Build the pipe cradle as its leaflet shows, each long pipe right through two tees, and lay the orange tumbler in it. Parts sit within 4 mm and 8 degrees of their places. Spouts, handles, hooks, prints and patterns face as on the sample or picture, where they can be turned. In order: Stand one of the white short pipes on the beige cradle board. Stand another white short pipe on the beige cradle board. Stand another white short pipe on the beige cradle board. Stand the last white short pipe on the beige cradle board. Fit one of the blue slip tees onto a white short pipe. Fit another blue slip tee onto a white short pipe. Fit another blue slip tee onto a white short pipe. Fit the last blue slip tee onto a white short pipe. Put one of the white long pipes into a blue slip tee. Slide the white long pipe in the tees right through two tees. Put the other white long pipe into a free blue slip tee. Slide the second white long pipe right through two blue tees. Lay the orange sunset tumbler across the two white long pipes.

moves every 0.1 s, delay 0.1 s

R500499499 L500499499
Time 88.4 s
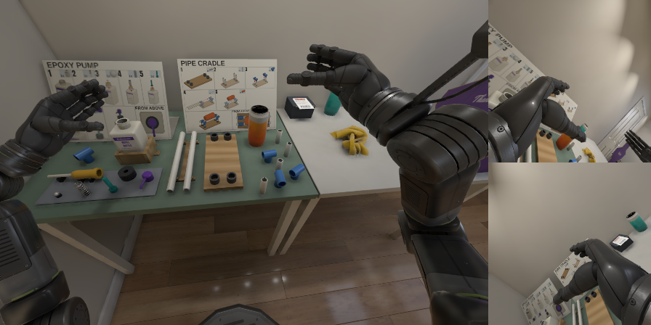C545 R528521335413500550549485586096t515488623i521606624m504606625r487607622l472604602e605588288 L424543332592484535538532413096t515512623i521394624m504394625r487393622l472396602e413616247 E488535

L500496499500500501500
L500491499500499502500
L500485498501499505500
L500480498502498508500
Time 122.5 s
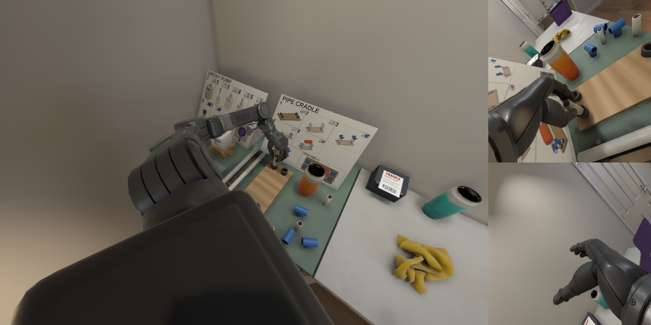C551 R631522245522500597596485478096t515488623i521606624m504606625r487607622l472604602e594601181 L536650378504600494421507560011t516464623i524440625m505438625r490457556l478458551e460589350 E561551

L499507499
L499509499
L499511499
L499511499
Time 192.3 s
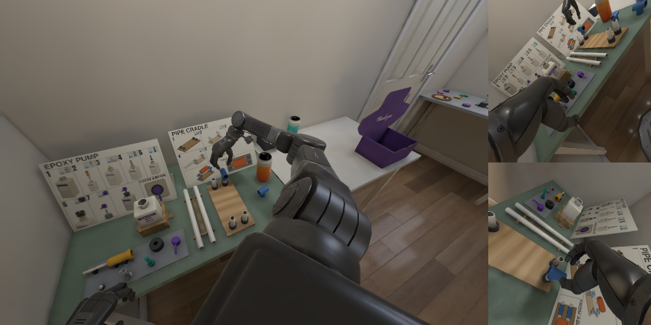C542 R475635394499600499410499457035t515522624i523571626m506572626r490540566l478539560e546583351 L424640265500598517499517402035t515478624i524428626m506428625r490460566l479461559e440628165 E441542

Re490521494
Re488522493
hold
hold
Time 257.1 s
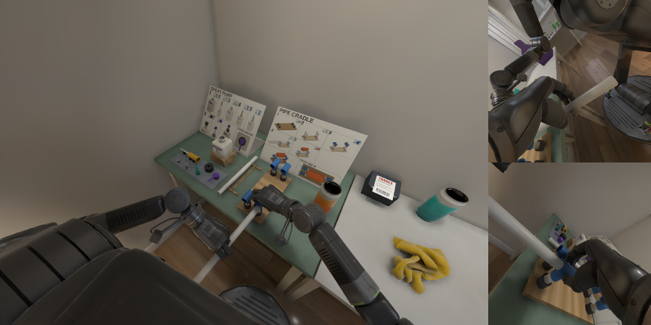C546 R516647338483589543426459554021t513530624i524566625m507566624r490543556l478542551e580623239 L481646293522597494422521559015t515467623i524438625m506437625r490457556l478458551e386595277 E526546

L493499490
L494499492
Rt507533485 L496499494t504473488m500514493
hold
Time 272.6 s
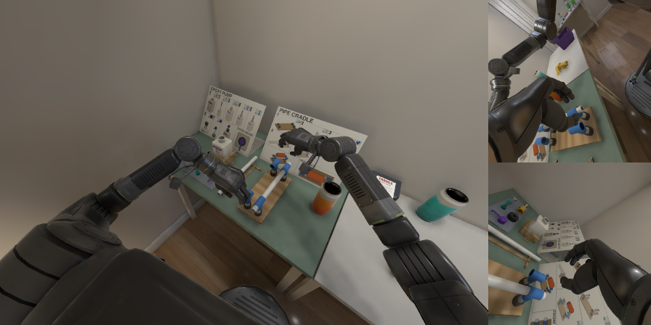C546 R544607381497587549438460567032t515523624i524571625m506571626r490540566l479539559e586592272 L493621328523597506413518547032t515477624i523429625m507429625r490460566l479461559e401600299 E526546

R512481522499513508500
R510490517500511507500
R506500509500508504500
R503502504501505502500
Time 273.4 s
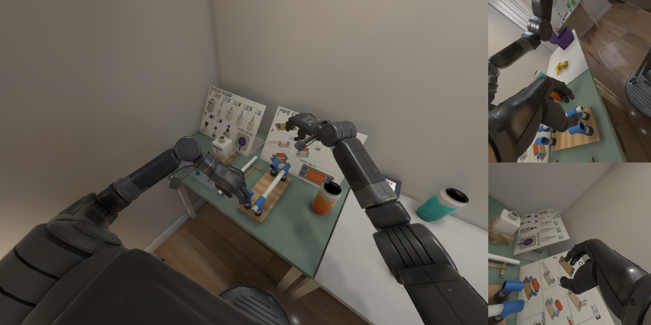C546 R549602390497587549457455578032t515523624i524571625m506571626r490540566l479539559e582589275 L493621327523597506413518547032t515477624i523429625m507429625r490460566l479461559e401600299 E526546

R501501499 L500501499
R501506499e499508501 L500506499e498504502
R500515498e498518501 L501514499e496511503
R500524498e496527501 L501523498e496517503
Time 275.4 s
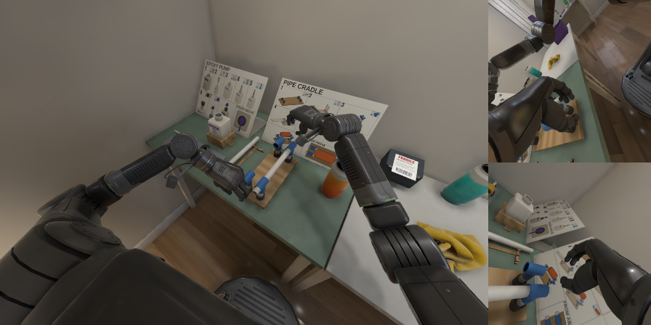C548 R547601385497587549457455578032t515523624i524571625m506571626r490540566l479539559e578593272 L490619323523597506414517547032t516477624i523429625m507429625r490460566l479461559e396593297 E526546

L499483516505501502500
L498482529508502504500
L497485542510503505500
L496491549510503505500
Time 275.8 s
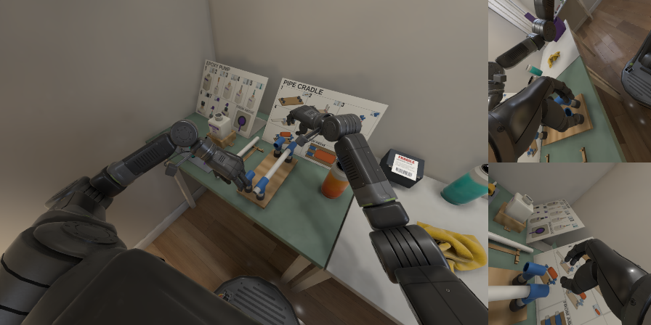C548 R547601385497587549457455578032t515523624i524571625m506571626r490540566l479539559e578593272 L489613334519597514414509551032t515477624i523429625m507429625r490460566l479461559e400591304 E526546

L495496553507503505500
L495500555504503505500
L495505555500504506500
L496510555496504507500
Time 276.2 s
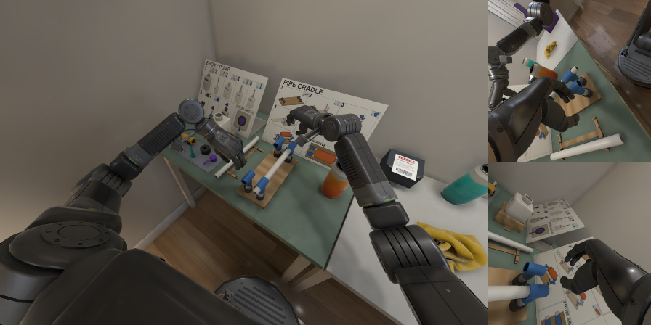C548 R546601385497587549457455578032t515523624i524571625m506571626r490540566l479539559e578593272 L487613356513597519417500555032t515477624i523429625m507429625r490460566l479461559e410590313 E526546

L497515552492504507500
L497519547489504508500
L498524537490503507500
L498526527492502506500
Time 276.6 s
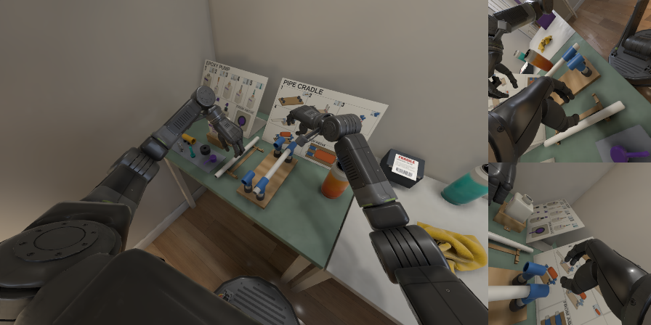C548 R546601385497587549457455578032t515523624i524571625m506571626r490540566l479539559e578593271 L485621374504600505420500560032t515477624i523429625m507429625r490460566l479461559e428586325 E526546

L499523515495502504500
L499516506498501503500
L500509500
L500503498
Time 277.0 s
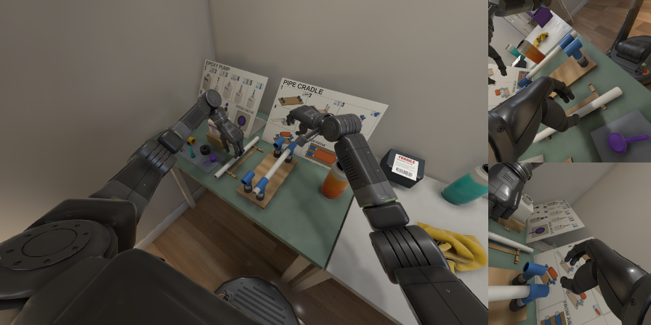C548 R546601385497587549457455578032t515523624i524571625m506571626r490540566l479539559e578593271 L484628378500600500421500561032t515477624i523429625m507429625r490460566l479461559e435584327 E526546

hold
L500498499500500500500
hold
L501499499
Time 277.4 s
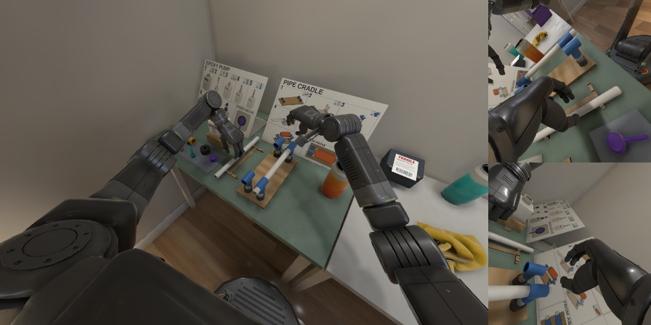C548 R546601385497587549457455578032t515523624i524571625m506571626r490540566l479539559e578593271 L484628379500600500421500561032t515477624i523429625m507429625r490460566l479461559e436584328 E526546

hold
L500500499
L500502499
L500508499
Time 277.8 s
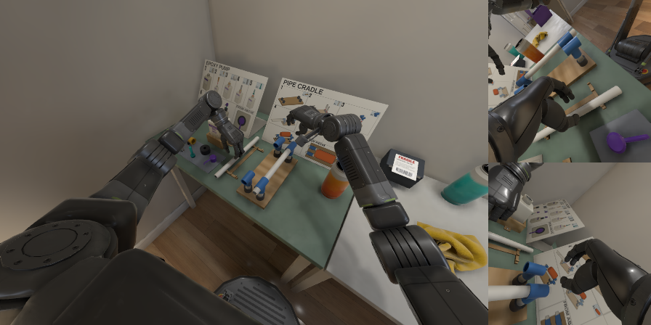C548 R546601385497587549457455578032t515523624i524571625m506571626r490540566l479539559e578593271 L484629379500600500421500561032t515477624i523429625m507429625r490460566l479461559e436584328 E526546

L500515499
L500520500
L500521500
L500519499
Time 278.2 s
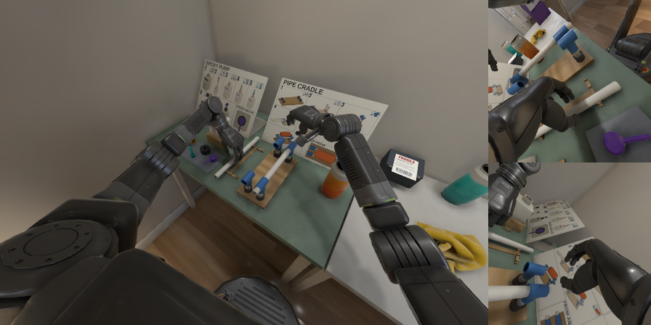C548 R546601385497587549457455578032t515523624i524571625m506571626r490540566l479539559e578593271 L484635379500600500421500561032t515477624i523429625m507429625r490460566l479461559e437586327 E526546

L500513498
L500507498
hold
hold
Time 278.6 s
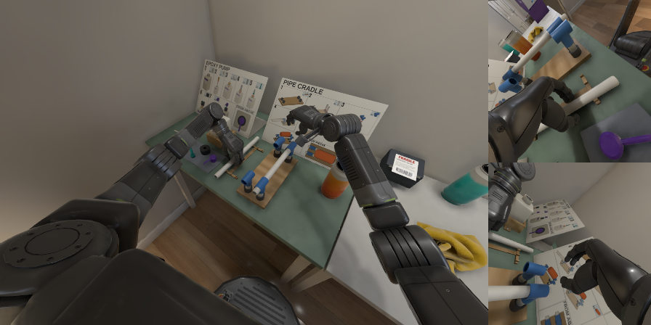C548 R546601385497587549457455578032t515523624i524571625m506571626r490540566l479539559e578593271 L484641379500600500421500561032t515477624i523429625m507429625r490460566l479461559e439587327 E526546

hold
Rt500497501i500502500m500502500 Lt500497500i500503500m500504500
L500497499t500492500i500509500m500510500
Lt499490500i500510500m500510500
Li500504500m500505500
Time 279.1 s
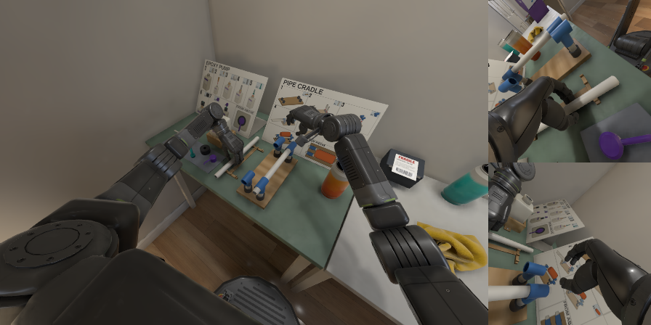C548 R546601385497587549457455578037t514521625i524573626m506573626r490540566l479539559e578593271 L484641379500600500421500561019t515471624i524437625m507437626r490460566l479461559e439587327 E526546

Lt500502500
L501497499t501488496i499506498m499507497r500500499l500500499
L501492498t503474489i498513495m499514493r500500497l500500497
L500486498t505464483i497518493m499518490
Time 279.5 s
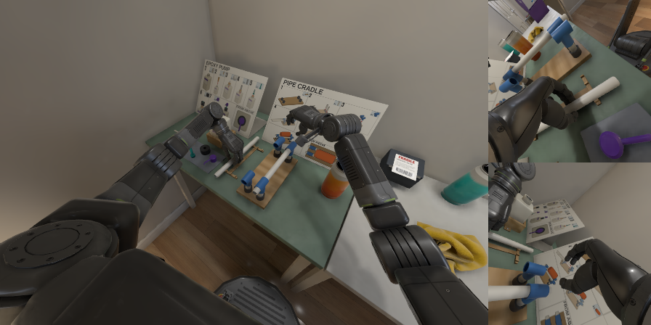C548 R546601385497587549457455578037t514520625i524573626m506573626r490540566l479539559e578593271 L484640379500600500421500561016t515469623i523439625m506439625r490460565l479461558e438587327 E526546

L499480495500500499500t504466484r500500497l501500497
L498475491499500498500t504466484i498518493m498519491r500500497
L494472478497500496500r500500497l501499498
R500498498 L490471465496499494500t504468485i498517493m498518491r500500497l500500498
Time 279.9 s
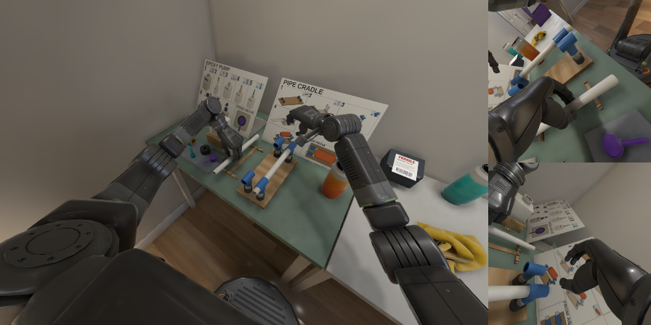C548 R546601385497587549457455578037t514520625i524573626m506573626r490540566l479539559e578593271 L483631375503600498421503561014t516468623i524439625m507439625r490460561l479460555e432587325 E526546

R498496496500499499500 L487473455496499493500t503470487i497515494m498517492l500500498e454510478
R494493492500497498500 L486474450496500493500t503472488i498514495m498515492r500499497l500500498
R486492484500495497500 L486477448495500494500t503474490i498513496m498515493l500499498
R478494476500493497500 L486479447495499494500t502475491m500514494
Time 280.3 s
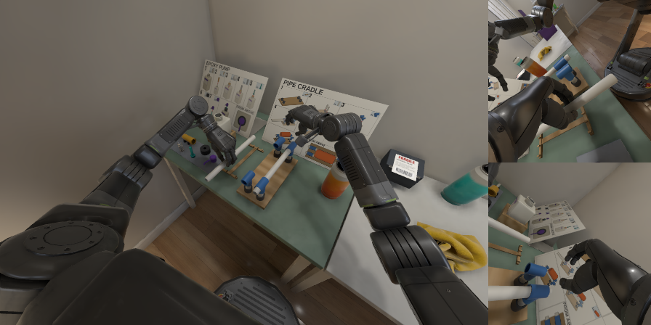C548 R544599382498587549453456576037t514520625i524573626m506573626r490540566l479539559e579593271 L478621357512599493421513560015t516469623i524439625m507439625r490459557l479460552e414591316 E526546

R470497468500492498500 L486481446495499493500t502476491i498512496m499513494r499499499l500499499
R465500463501491499500 L485482445495500493500t502477491l500499499
R463503461502491499500e505516486 L485484444494500493500t501478492i499510496m499511494r500499499
R464506462501491499500e509511487 L486485445495500493500t501479493m499511495r500498499
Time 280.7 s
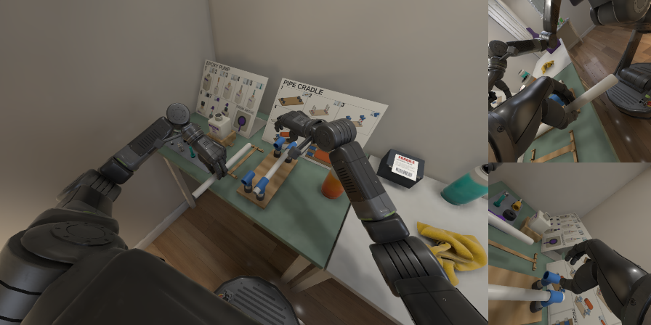C548 R531599369494587550443456570037t514520625i524573626m506573626r490540566l479539559e580600266 L473614335520597487422524559015t516469624i523439625m507439625r490458556l478459551e397589303 E526546

R465508463500491499500e505509489 L487488447495499493500e459477464
R466510465499491499500 L488489448495500494500t502477492m499512495e466482463
R465513465497491498500 L487492447495500494500t502476491i498510497m499512494e476501455
R465516465495491497500 L487496445495500493500t502475490i498511496e484517447
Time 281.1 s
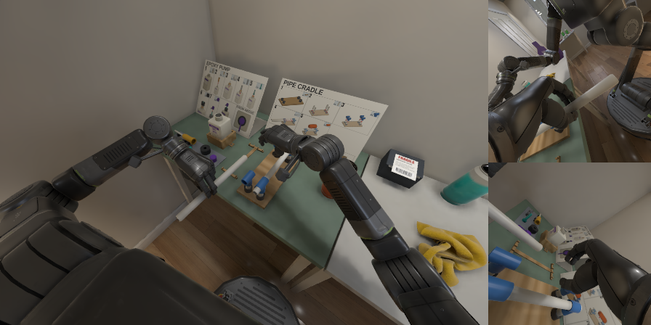C548 R516603355490587548434458563037t514520625i524573626m506573626r490540566l479539559e581604262 L468610314529594482425534557015t516469624i524439625m507439625r490457556l478459551e384584288 E526546

R467519467493492495500 L487502446494499492500m499513494
R469525469491493493500 L488509447494499492500t502474490i498512496
R475526477492494493500 L492517459495499493500t502473490
R483527484494494494500 L497525473495500495500
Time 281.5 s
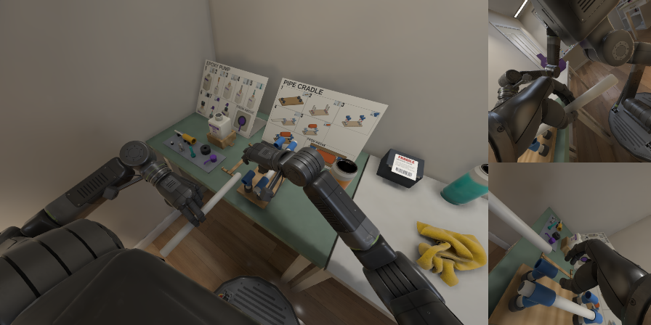C548 R505611344493592539426469560037t514520625i524573626m506573626r490540566l479539559e578606261 L464612296538590477428544553015t516469624i523439625m507439625r490457556l478459551e382591270 E526546

R492523492496496496500 L501523488497500497500
R498516497 L503518497498501498500t502476491
R500508500499499500500 L503509501
L502504501t501477491i499511496m499512494
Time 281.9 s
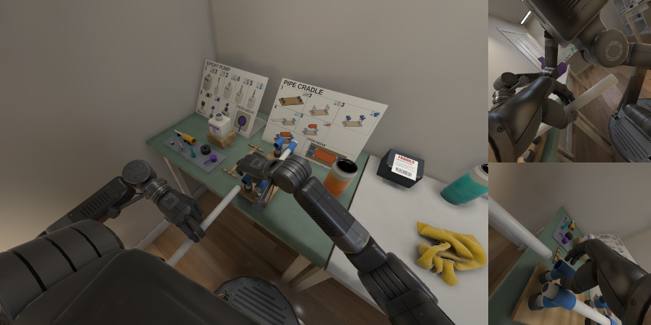C548 R501619341496594534422475557035t514523625i524573626m506573626r490540566l479539559e576608261 L464621291542586473430550551015t516469624i523439625m507439625r490457556l478459551e384597259 E526546

R502502500t501498500
Rt501497500 Lt501478492i499510497
hold
Rt502496500
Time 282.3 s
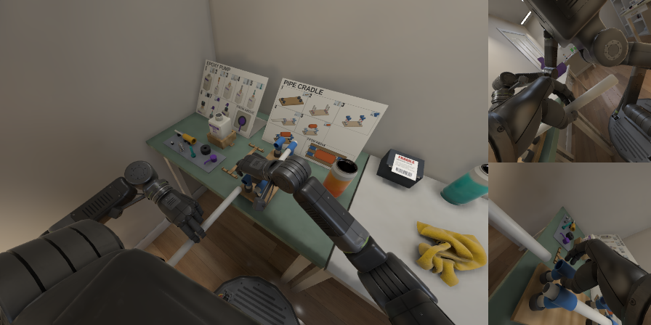C548 R501620341496594534422476557035t514523624i524573626m506573626r490540566l479539559e576608261 L464621291542587473430550552015t516469624i524439625m506439625r490457556l478459551e384597260 E526546

Rt502495500
Lm499511495
Rt502495500
Rt502495500 L501499502
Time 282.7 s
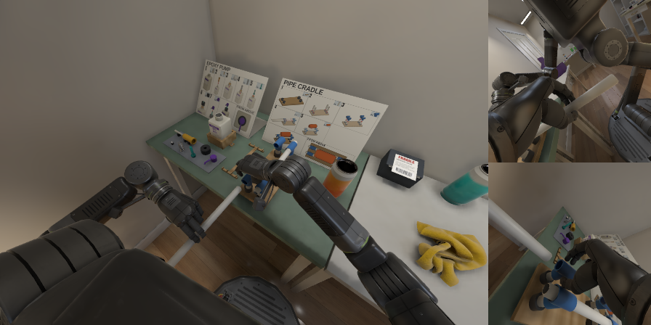C548 R501620341496594534422476557036t515522624i524573626m506573626r490540566l479539559e576608261 L464621291542587473430550552015t516469624i524439625m506439625r490457556l478459551e384597260 E526546

Rt502495500
hold
Rt501495500 L502499500
hold
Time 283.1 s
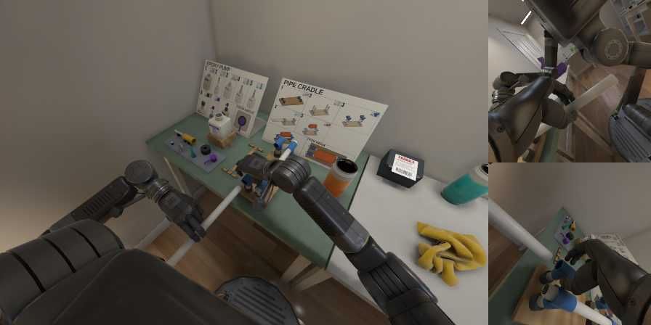C548 R501620341496594534422476557037t515521624i524573626m506573626r490540566l479539559e576608261 L464621292542587473430550552015t516469624i524439625m506439625r490457556l478459551e384597260 E526546

hold
R503502500t500502501i500495500m500495500 L502498499501500499500
R504502500499500501500t500509501i500489500m500489500 L504498498502500499500
Rt500511501i500494500m500494500 L505498500502500499500
Rt500505500i499499500m500500499 L506499504
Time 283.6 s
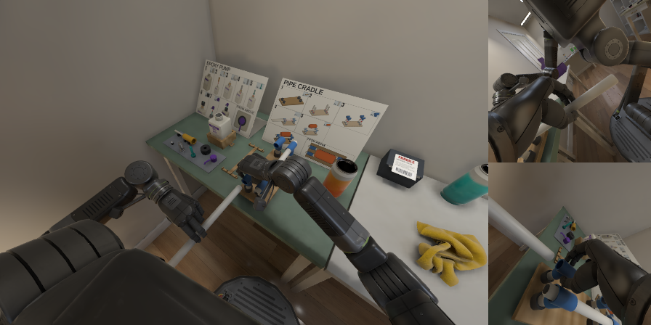C548 R502620340495594533422476557025t515526625i524567626m506567626r490540566l479539559e576608261 L465621291543587474431550553015t516469624i524439625m506439625r490457556l478459551e384597260 E526546

Rt500506498i499494498m500494498 L506499506
R502501501t501519493i498486496m499486495r500500498l500500498 L505499506
Rt503532487i497479493m499480492r500500497
Rt504537484i497478493m499480491l500500497
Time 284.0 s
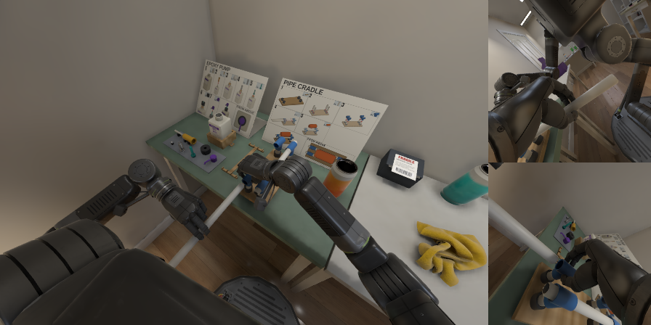C548 R502620340495594533422476557022t515528624i524565625m506565625r490540564l479539558e576608261 L467621293543587474431550553015t516469624i524439625m506439625r490457556l478459551e385598262 E526546

Rr500500497
Ri497480492r500500497l501501498
Rt503534485i497481493m499482492r500500497l501501498
Rt503531487i497483494m499484493r500500497l500501498
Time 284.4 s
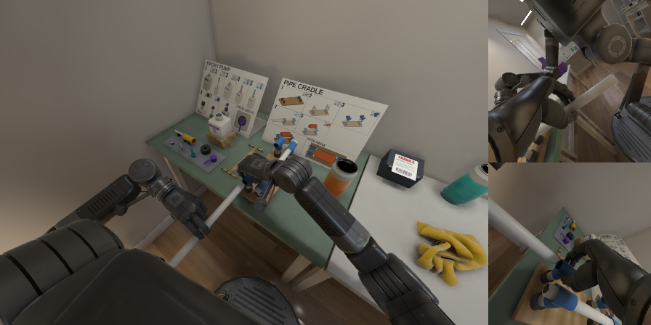C548 R502620341495594533422475557022t515528624i524565626m507565625r490540560l479540555e576608261 L467621293543587474431550553015t516469624i524439625m506439625r490457556l478459551e385598262 E526546

Rt503529489m499485494l500500498
Rt502527490i497484495r500501497l500500498
Rt502526490i498485495m499486494l500501498
L503499501
Rt502525491i498486495r499501499l500501499 L505498502t500479493
Rt502526491i498485495 L505498503
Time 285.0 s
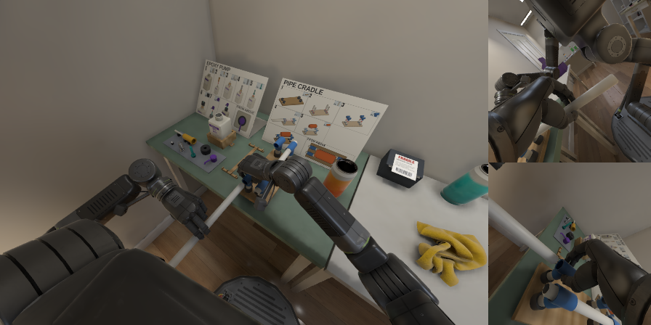C548 R502620341495594533422475557022t515528624i524565626m507565625r490541557l478541552e576608261 L467621294543587474431550553015t516469624i524439625m506439625r490457556l478459551e385598263 E526546

Rr499502499 L505499504
Rt503527490 L504499504
L504499505
L504499505
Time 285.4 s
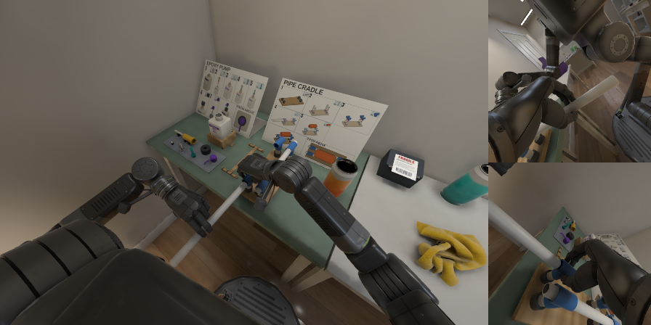C548 R502620341495594533422475557022t516528624i524565625m507565625r490543556l478542551e576608261 L468620295543587474431550553015t515470624i524439625m506439625r490457556l478459551e386598265 E526546

L505499504t501478492e500498507
L505499505
L505499506
R501499500500500500500 L501499500500500500500t501477491i498510496
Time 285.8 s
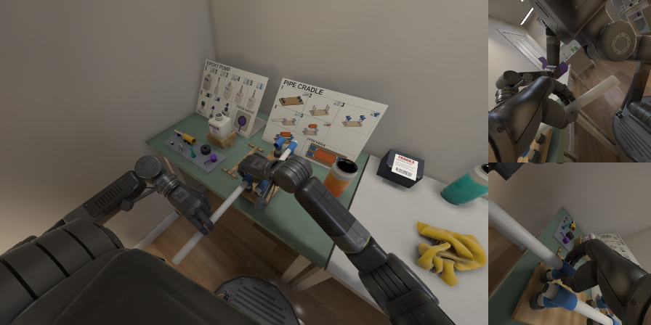C548 R502620341495594533422475557022t515528624i524565625m507565625r490543556l478542551e576608261 L469620296543587474431550553015t515470624i524439625m506439625r490457556l478459551e386598267 E526546

hold
hold
hold
hold
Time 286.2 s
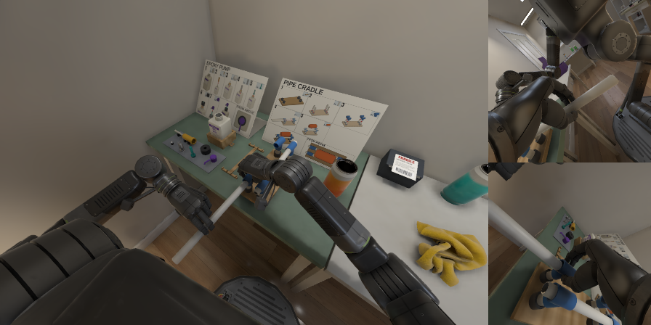C548 R502620341495594533422475557022t515528624i524565625m507565625r490543556l478542551e576608261 L469620296543587474431550553015t515469624i523439625m506439625r490457556l478459551e386598267 E526546

hold
Lt501476491i498511496m500512494
L498499497501499500500t502473489i498513495m499514493
L496499493t502472489m499514493
L494499490
L493499488
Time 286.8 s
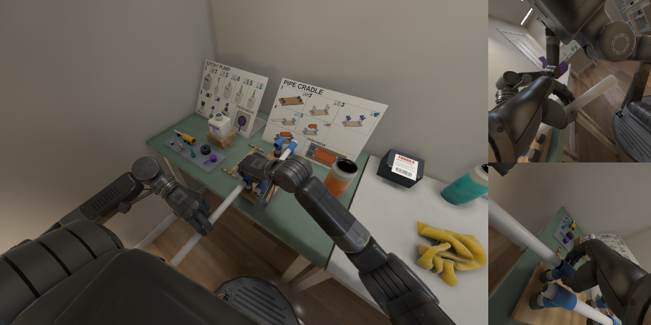C548 R502620341495594533422475557022t515528624i524565625m507565625r490543556l478542551e576608261 L468620295543587475431549552015t515469624i523439625m506439625r490457556l478459551e385597265 E526546

Rt504528490m498485494 L493499489
L495499491500501500500t502473489i498512496m499513494
hold
L500499498
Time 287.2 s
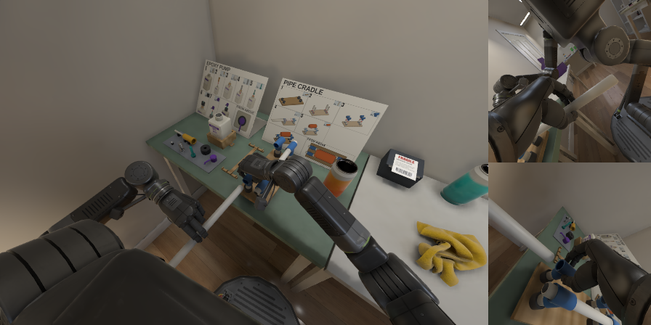C548 R502620341495594533422475557022t515528624i524565625m506565625r490543556l478542551e576608261 L465620291543587475431549553015t515469624i523439625m506439625r490457556l478459551e384597259 E526546

Lt501474490i499512496
hold
hold
L502498500500499500500
